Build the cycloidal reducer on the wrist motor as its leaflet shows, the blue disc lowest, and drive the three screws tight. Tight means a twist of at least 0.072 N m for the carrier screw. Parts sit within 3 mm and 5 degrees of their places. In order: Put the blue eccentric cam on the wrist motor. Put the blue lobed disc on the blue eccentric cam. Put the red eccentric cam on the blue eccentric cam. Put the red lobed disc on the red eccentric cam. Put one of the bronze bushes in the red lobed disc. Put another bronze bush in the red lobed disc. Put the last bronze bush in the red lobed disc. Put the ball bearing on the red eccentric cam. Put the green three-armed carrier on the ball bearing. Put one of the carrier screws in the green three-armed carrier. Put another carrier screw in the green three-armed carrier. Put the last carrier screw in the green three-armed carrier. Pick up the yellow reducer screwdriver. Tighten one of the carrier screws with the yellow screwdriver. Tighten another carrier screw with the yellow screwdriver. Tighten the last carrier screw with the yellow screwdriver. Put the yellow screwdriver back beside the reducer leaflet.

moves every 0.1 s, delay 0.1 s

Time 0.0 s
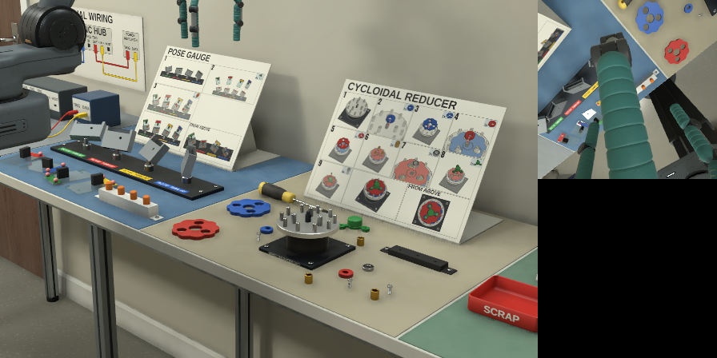C519 R466575706500600500572500430128e419496671

hold
B500497500
B500489500
B500477500
B500465500
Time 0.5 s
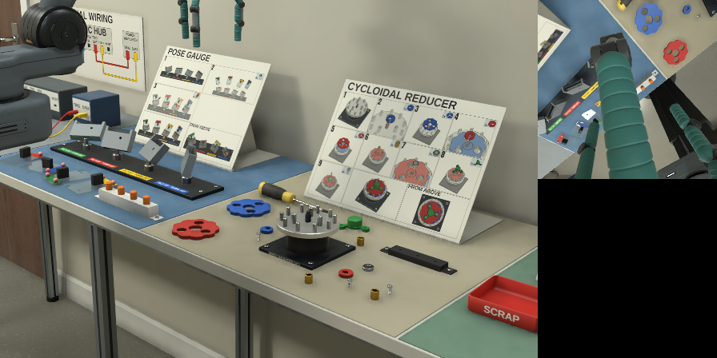C519 R468575705500600499572500430128e421496670

B501455500
B501447500
B500441499
B500437499
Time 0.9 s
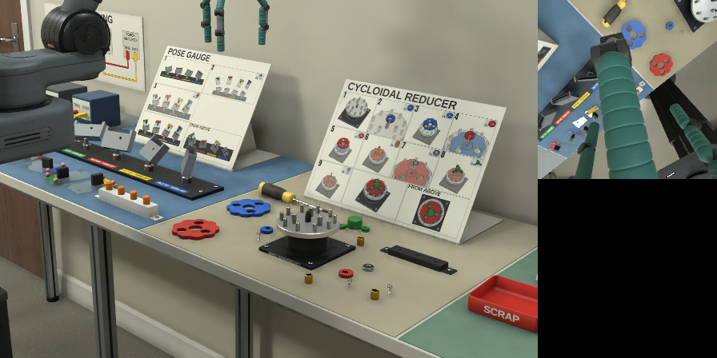C519 R483575691500600499572500430128e434496658

B501434500
B501433500
B501434500
B501438500
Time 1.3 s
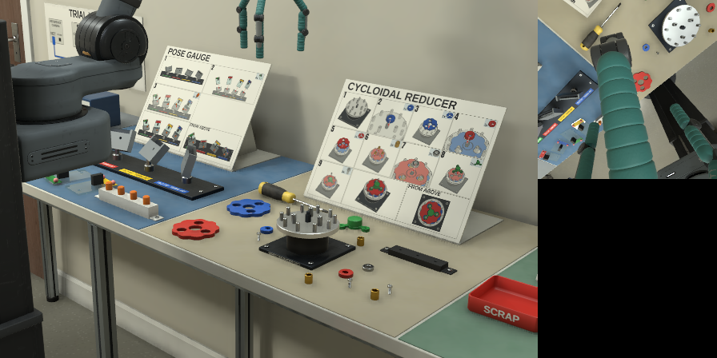C519 R504575671500600500572500430128e454496638

B500444500
B500452500
B501460500
B501470500
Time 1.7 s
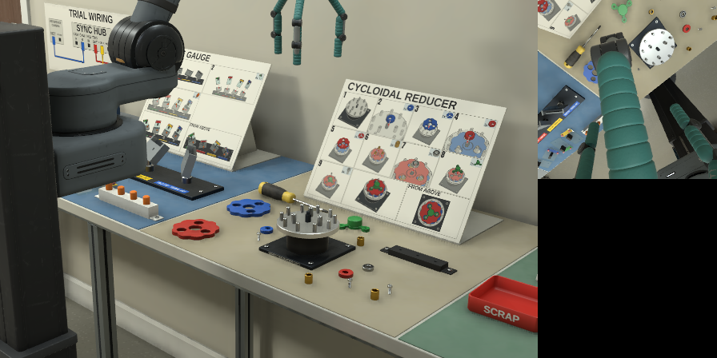C519 R521575654500600500572500430128e473496621

B500481499
hold
hold
hold
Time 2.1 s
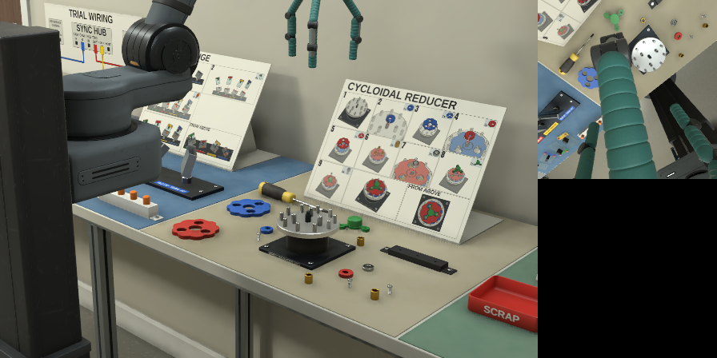C519 R527575649499600500571500430128e479496615

hold
hold
hold
hold
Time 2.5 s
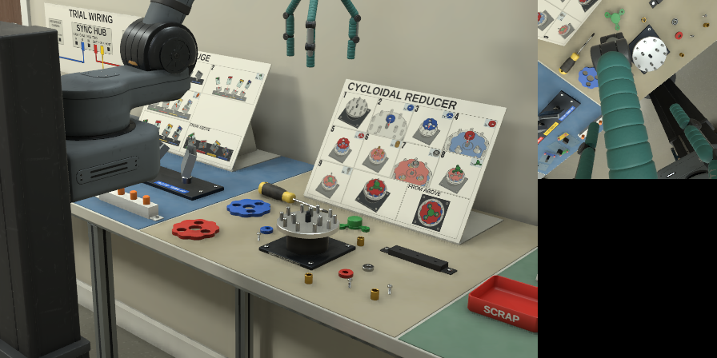C519 R526575650500600500571500430128e479496615

hold
hold
hold
R495513499500499500460
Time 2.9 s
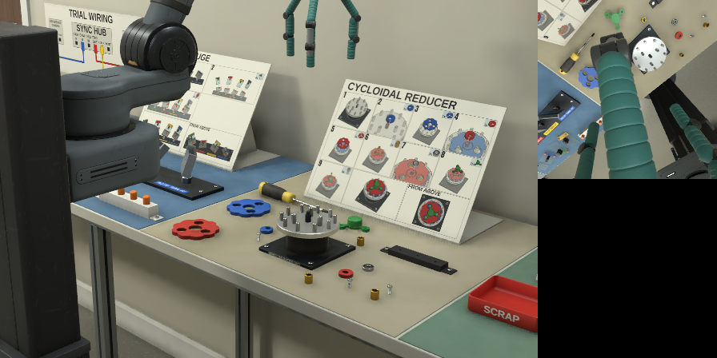C519 R526575650500600500571500430128e479496615

R488529499500498500460
R482544499500498500460
R479553498500497500460
R477558497500497500460
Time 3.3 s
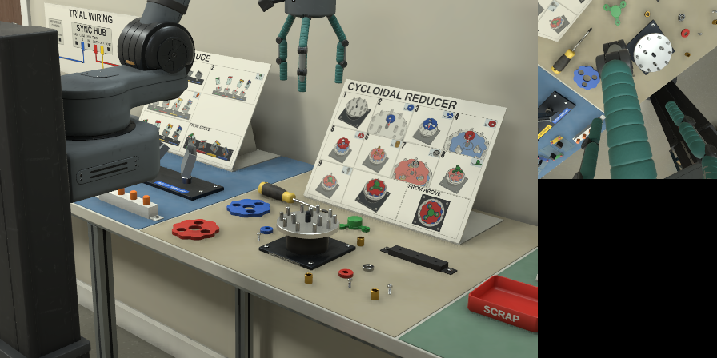C519 R520589650499600499573500432112e477495616

R476558497501497500460
R476558498501497499460
R477558497500497499460
R476558498500496500460
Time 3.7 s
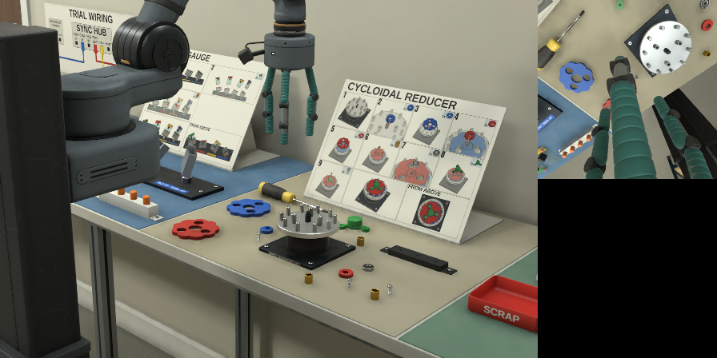C519 R510615649500600500576500435076e478498622

R478558498500496500500
R483560498501497499500
R488559499501497499500
R494550499500497500500
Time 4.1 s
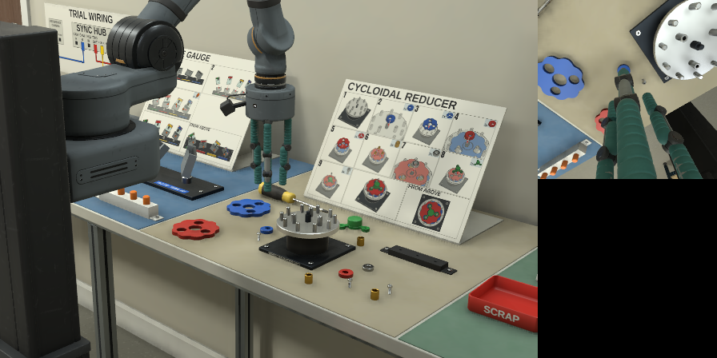C519 R502640648500600500579500439040e485509634

R498537500500497500500
R501520500
hold
R500500500
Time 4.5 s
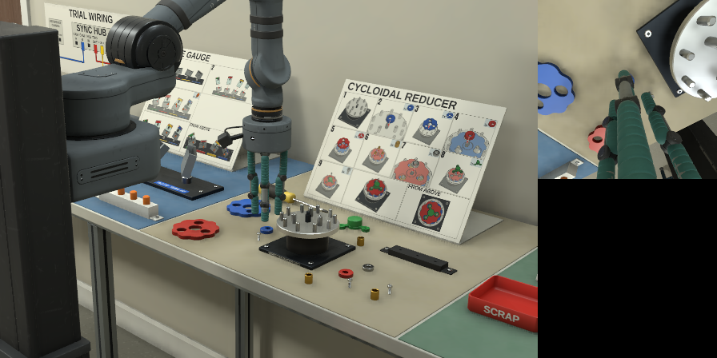C519 R501654647499600499581500442040e492522641

hold
R500501500
R501505501500498500500
R502509501500495500500
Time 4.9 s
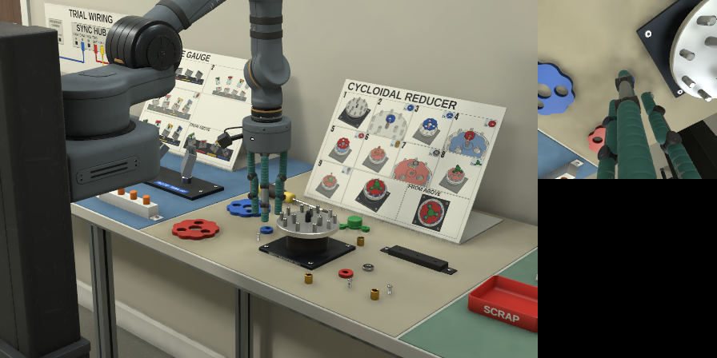C519 R501654648500600500581500442040e493522641

R501514501
R500517501
R500516500
R500511500
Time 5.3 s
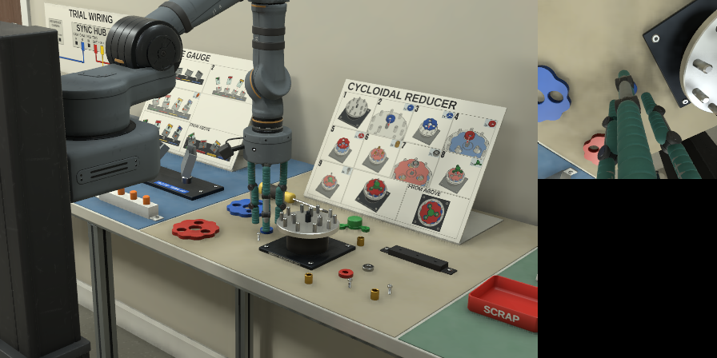C519 R501660648499600500584500445040e495527643

R500506500
hold
hold
hold
R500500500501500500480
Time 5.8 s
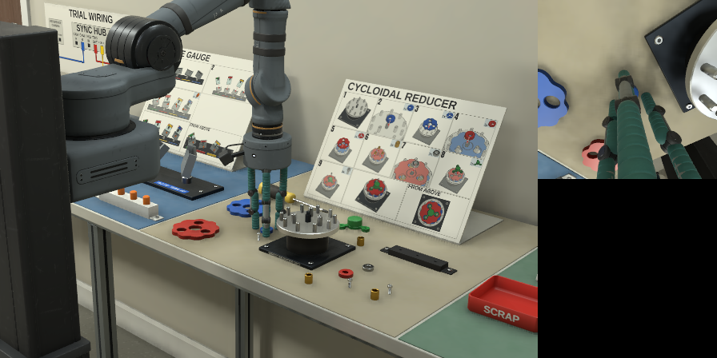C519 R501662648500600500584500445040e496530644

hold
R500500500500500500500
hold
hold
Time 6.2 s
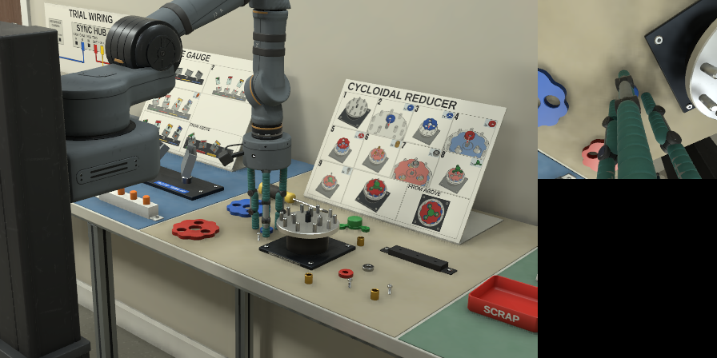C519 R501662648500600500584500445039e496530644

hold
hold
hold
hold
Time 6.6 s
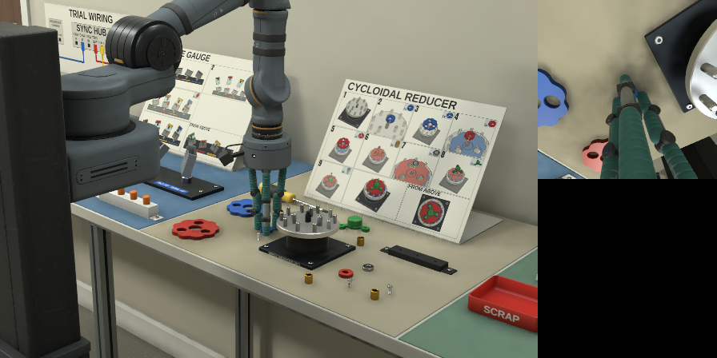C519 R501663648500600500584500445027e496530644

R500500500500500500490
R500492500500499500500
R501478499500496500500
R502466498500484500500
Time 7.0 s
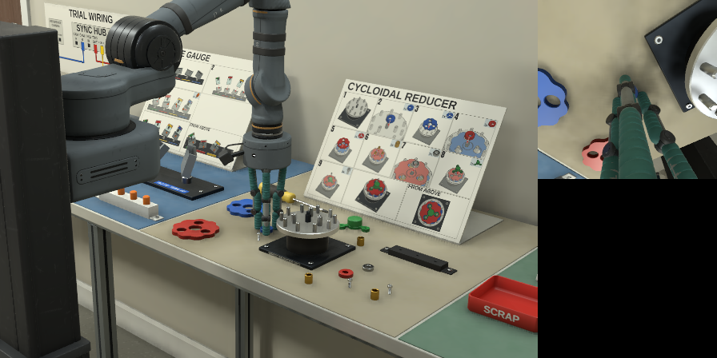C519 R501661648500600500584500446026e496529644

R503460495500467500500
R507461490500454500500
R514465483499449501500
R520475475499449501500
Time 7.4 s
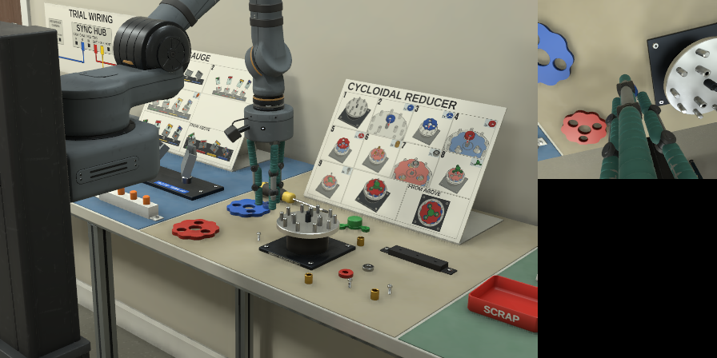C519 R503645646501600501599499486028e492514636

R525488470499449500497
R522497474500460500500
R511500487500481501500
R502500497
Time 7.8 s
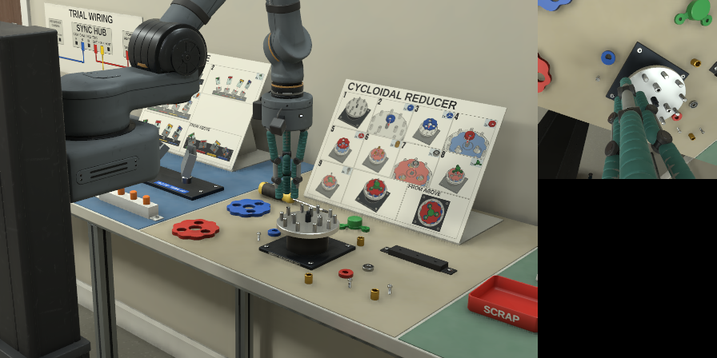C519 R512639635500600501585499553020e497509623

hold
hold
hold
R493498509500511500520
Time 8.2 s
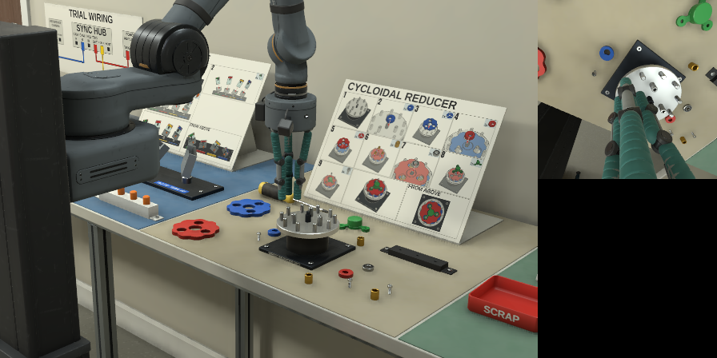C519 R512639634500600501583500556020e498509622

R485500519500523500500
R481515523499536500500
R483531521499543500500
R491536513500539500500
